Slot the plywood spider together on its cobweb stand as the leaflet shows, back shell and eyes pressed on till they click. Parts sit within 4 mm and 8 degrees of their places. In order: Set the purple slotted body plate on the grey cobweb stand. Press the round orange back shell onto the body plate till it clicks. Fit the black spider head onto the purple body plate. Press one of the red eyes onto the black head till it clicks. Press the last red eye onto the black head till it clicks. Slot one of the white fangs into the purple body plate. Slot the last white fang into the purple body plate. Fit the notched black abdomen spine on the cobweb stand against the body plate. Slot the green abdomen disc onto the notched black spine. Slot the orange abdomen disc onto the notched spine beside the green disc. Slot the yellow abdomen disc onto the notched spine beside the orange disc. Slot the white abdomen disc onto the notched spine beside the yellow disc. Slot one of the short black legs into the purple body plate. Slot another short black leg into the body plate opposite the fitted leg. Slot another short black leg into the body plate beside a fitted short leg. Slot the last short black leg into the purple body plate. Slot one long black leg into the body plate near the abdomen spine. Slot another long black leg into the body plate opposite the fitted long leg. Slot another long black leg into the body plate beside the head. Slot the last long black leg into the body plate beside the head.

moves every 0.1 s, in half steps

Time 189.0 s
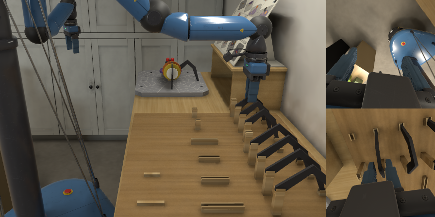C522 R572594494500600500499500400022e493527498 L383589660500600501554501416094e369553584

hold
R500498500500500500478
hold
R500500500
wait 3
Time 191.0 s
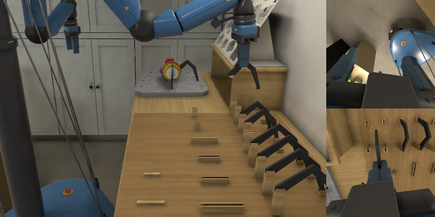C522 R564566499508600499512498401005e482536501 L383589660500600501554501416094e369553584

R404494556494442477500
R395502560491432482500
R393502564488424486500
R398502569486418487500
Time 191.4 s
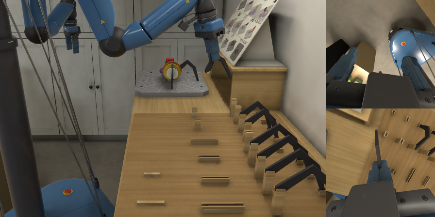C522 R540564513526597503560486421005e457549504 L383589660500600501554501416094e369553584

R405504572483416491500
R413504576483414493500
R420504581485414495500
R429504587487414496500
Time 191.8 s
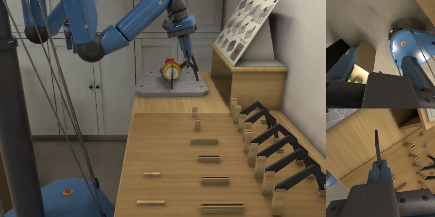C522 R521564530529595508593474475005e440552505 L383589660500600501554501416094e369553584

R436504592487414496500
R444502595487414494500
R449502600487414494500
R454504605487414494500
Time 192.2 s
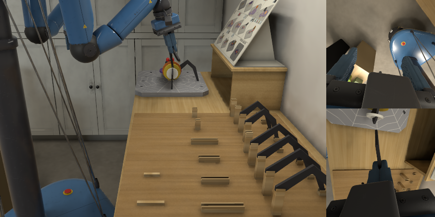C522 R508565551526595515587470539005e436552506 L383589660500600501554501416094e369553584

R459504611487414494500
R465504616487416494500
R466502620487418494500
R466502620487422496500
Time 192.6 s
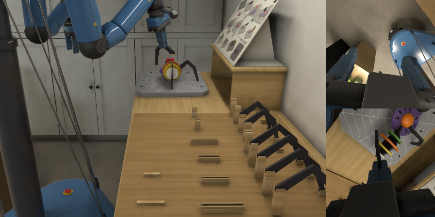C522 R500566576519596519544474586005e442551515 L383589660500600501554501416094e369553584

R466504618488428498500
R470510606487440502500
R475520591485452505500
R479544571477464512500
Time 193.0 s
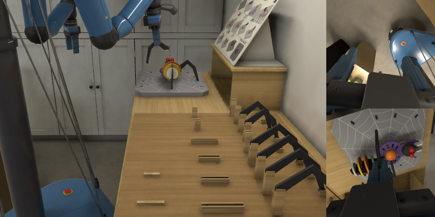C522 R494567597511598516505483598005e448546530 L383589660500600501554501416094e369553584

R484566554470476517500
R490574535477486512500
R494574519
R497558508500500502500
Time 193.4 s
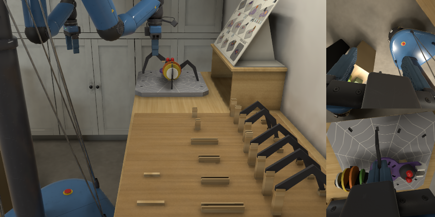C522 R491582607500600500490500600005e451541540 L383589661500600501554501416094e369553584

R498536502
R498518500
hold
R500502500
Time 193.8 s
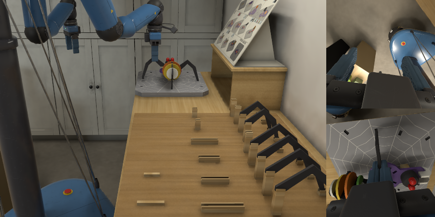C522 R491589608500600500491500600005e451542539 L383589660500600501554501416094e369553584

hold
hold
R500504498
R500508498498498500500
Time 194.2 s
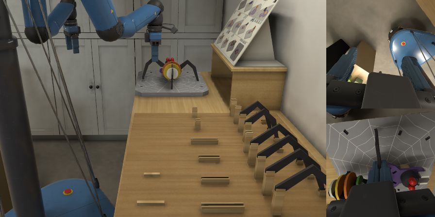C522 R491589608500600500491500600005e451542539 L383589660500600501554501416094e369553584

R500508498
R500508500
R498512500
R498512500
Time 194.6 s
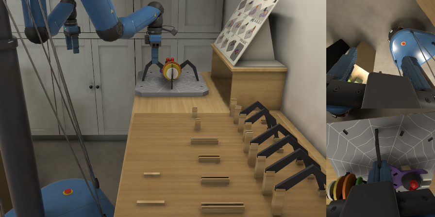C522 R491591607500600499490501599005e451542539 L383589660500600501554501416094e369553584

R500510500
R500508500
R500506500
hold
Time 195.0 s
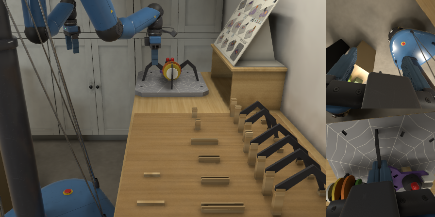C522 R491593607500600499490501599005e451542539 L383589660500600501554501416094e369553584

hold
R500502500500500500517
R502500500
hold
hold
